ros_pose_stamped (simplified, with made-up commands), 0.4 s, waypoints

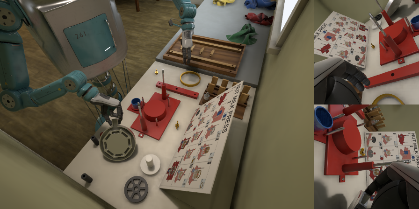R 439 -143 905, 43 -29 -86, 56 83 0, 10, tips 17 28 124, 16 62 125, 7 45 63. L 378 362 931, 0 0 -100, -76 65 0, 61, tips 15 -9 125, 21 -84 125, 4 -84 125. Base. Camera 862 -243 1482, -49 39 -78, 68 73 -6
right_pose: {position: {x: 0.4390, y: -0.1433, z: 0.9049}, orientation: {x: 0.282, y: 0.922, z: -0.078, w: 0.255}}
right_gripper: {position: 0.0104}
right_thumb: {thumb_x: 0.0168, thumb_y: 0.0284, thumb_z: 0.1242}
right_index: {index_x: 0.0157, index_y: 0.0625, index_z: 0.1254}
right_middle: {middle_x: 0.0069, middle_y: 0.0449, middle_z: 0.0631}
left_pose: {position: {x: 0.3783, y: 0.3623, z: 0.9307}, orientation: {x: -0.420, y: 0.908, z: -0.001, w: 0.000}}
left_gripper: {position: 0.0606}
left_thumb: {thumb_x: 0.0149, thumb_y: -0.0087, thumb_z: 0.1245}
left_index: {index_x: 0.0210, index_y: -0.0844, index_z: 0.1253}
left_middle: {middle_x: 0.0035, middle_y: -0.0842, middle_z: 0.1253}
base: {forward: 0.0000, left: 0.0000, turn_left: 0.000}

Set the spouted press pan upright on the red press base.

right_pose: {position: {x: 0.4126, y: -0.1249, z: 0.8472}, orientation: {x: 0.286, y: 0.934, z: -0.063, w: 0.206}}
right_gripper: {position: 0.0000}
right_thumb: {thumb_x: 0.0170, thumb_y: 0.0474, thumb_z: 0.1182}
right_index: {index_x: 0.0182, index_y: 0.0450, index_z: 0.1194}
right_middle: {middle_x: 0.0069, middle_y: 0.0450, middle_z: 0.0631}
left_pose: {position: {x: 0.3784, y: 0.3622, z: 0.9306}, orientation: {x: -0.420, y: 0.908, z: -0.001, w: 0.000}}
left_gripper: {position: 0.0613}
left_thumb: {thumb_x: 0.0150, thumb_y: -0.0084, thumb_z: 0.1245}
left_index: {index_x: 0.0212, index_y: -0.0848, index_z: 0.1253}
left_middle: {middle_x: 0.0036, middle_y: -0.0844, middle_z: 0.1253}
